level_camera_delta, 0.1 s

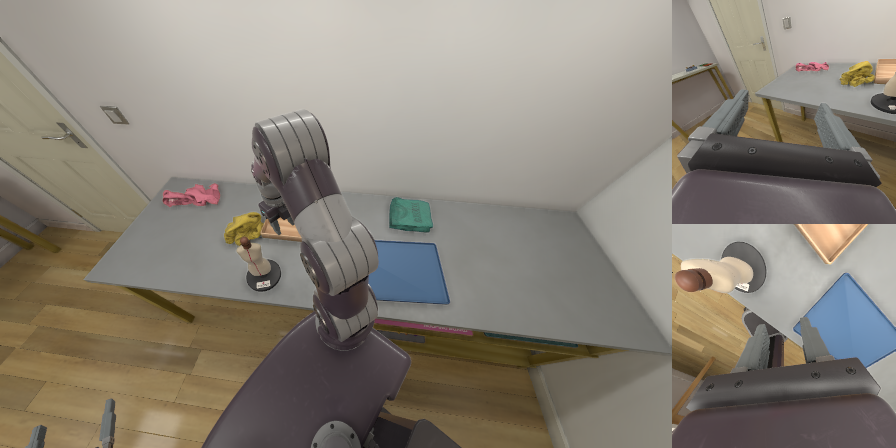R -170 587 451, 0 100 0, 71 0 70, 45. L -557 641 -34, -46 7 88, 84 35 41, 94. Base. Head -53 52. Camera 908, 0 79 61, 100 0 0

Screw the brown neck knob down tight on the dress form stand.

done
